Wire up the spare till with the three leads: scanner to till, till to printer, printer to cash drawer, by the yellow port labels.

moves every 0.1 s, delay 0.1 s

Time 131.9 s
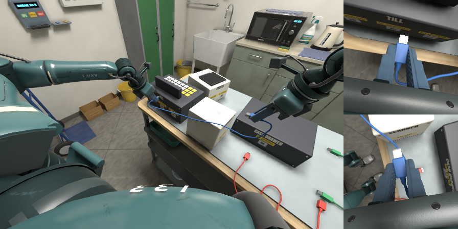C546 R566577321474593526571500571017e620523244 L479608378535587535571500430017e399541317 E530545

L504524507e509503510
L506518507
L505512505
L503507503
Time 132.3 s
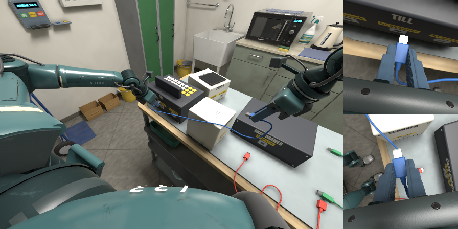C546 R566577321474593526571500571017e620523244 L481616380535587536571500430017e403541321 E530545

L501503502
hold
hold
hold
L500503500
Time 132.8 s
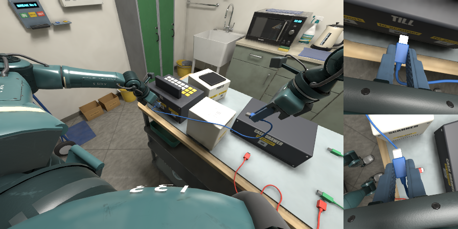C546 R566577321474593526571500571017e620523244 L481617381535586536571500430017e404542321 E530545

L499508501
L498514503
L497518504500499501500
L498519504
